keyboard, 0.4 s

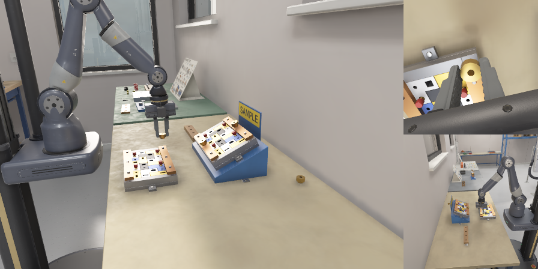R -166 368 1113, 1 100 1, 96 -1 27, 25. Base. Camera 457, -1 32 95, 100 3 0

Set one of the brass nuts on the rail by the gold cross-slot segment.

> d20 f4 s98 q34 x25
